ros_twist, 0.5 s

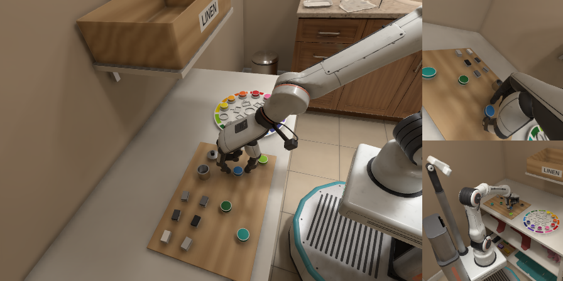R 500 281 836, 0 1 -100, 87 49 1, 23, tips 21 36 176, 22 98 178, 9 62 106, -14 57 94, -31 55 84. Camera 282 663 1438, 43 -54 -72, -85 -52 -11

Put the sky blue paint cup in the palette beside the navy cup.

twist: {linear: {x: -0.001, y: 0.000, z: -0.001}, angular: {x: 0.00, y: 0.00, z: 0.00}}
gripper: {position: 0.000}
thumb: {thumb_x: 0.002, thumb_y: 0.017, thumb_z: -0.003}
index: {index_x: 0.002, index_y: -0.022, index_z: -0.005}
middle: {middle_x: 0.000, middle_y: -0.002, middle_z: -0.010}
ring: {ring_x: 0.000, ring_y: 0.000, ring_z: -0.008}
little: {little_x: 0.002, little_y: 0.002, little_z: -0.008}
